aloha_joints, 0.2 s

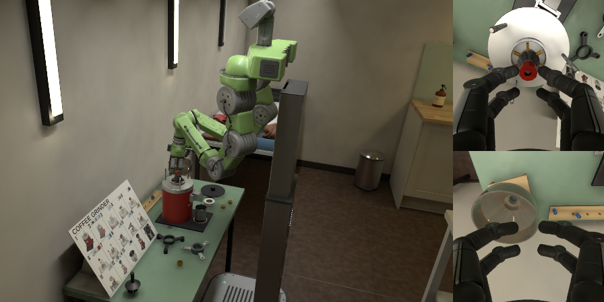R joints 12 -20 39 86 148 109 43, 473 -270 920, 26 0 -97, 0 100 0, 24, tips 18 -20 130, 18 20 131, -18 20 131, -18 -20 131. L joints -34 -14 37 94 113 147 86, 399 13 981, 12 5 -99, -42 91 -1, 26, tips 19 21 146, 18 -21 146, -18 -21 146, -18 20 146. Torso joints 843. Base. Camera -216 1537 1811, 21 -89 -40, -96 -26 7
[-0.600, -0.238, 0.637, 1.641, 1.980, 2.574, 1.508, 0.20, 0.019, 0.021, 0.146, 0.018, -0.021, 0.146, -0.018, -0.021, 0.146, -0.018, 0.020, 0.146, 0.216, -0.353, 0.674, 1.502, 2.587, 1.900, 0.750, 0.19, 0.018, -0.020, 0.130, 0.018, 0.020, 0.131, -0.018, 0.020, 0.131, -0.018, -0.020, 0.131, 0.843, 0.000, 0.000, 0.000]

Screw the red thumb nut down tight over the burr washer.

[-0.608, -0.206, 0.621, 1.624, 1.821, 2.727, 1.850, 0.20, 0.019, 0.020, 0.146, 0.018, -0.021, 0.146, -0.018, -0.021, 0.146, -0.018, 0.020, 0.146, 0.216, -0.354, 0.674, 1.502, 2.587, 1.900, 0.750, 0.19, 0.018, -0.019, 0.130, 0.018, 0.020, 0.130, -0.018, 0.020, 0.131, -0.018, -0.019, 0.131, 0.843, 0.000, 0.000, 0.000]
